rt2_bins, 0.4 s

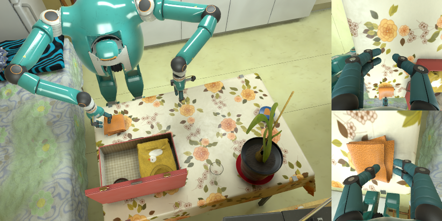R 401 -94 45, 1 19 -98, 0 -98 -19, 29, tips 0 -24 146, 12 23 147, -12 23 147. L 386 325 146, 2 0 -100, 100 0 2, 24, tips 0 21 146, 12 -20 147, -12 -20 147. Base. Camera 1206 162 1290, -55 6 -84, 18 98 -5

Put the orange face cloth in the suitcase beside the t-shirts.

0 128 113 128 113 128 128 196 128 128 128 128 128 128 128 128 128 128 128 128 128 128 128 206 128 128 128 128 128 128 128 128 128 128 128 128
